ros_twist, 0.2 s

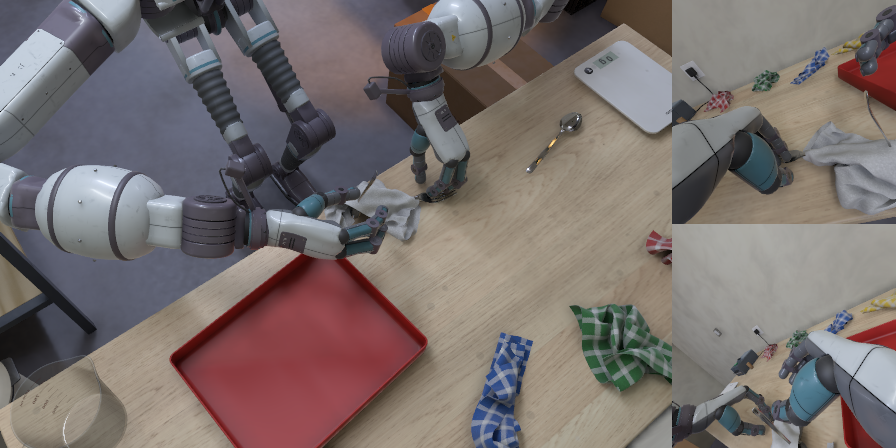R 685 -139 980, -12 94 -32, 99 14 4, 39, tips 21 28 154, 30 88 155, 5 88 154. L 661 36 875, 4 -16 -99, -98 -18 -1, 13, tips 21 -42 154, 30 -74 155, 6 -75 155. Base. Camera 1069 -467 1790, -41 29 -87, 58 82 0

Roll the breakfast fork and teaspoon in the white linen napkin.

right_twist: {linear: {x: -0.037, y: 0.016, z: -0.007}, angular: {x: -0.01, y: 0.04, z: -0.37}}
right_gripper: {position: 0.030}
right_thumb: {thumb_x: 0.000, thumb_y: 0.017, thumb_z: 0.000}
right_index: {index_x: 0.000, index_y: -0.008, index_z: 0.000}
right_middle: {middle_x: 0.000, middle_y: -0.007, middle_z: 0.000}
left_twist: {linear: {x: 0.000, y: 0.000, z: 0.000}, angular: {x: 0.00, y: 0.00, z: 0.00}}
left_gripper: {position: 0.013}
left_thumb: {thumb_x: 0.000, thumb_y: 0.000, thumb_z: 0.000}
left_index: {index_x: 0.000, index_y: 0.000, index_z: 0.000}
left_middle: {middle_x: 0.000, middle_y: 0.000, middle_z: 0.000}
cmd_vel: {linear: {x: 0.000, y: 0.000}, angular: {z: 0.00}}
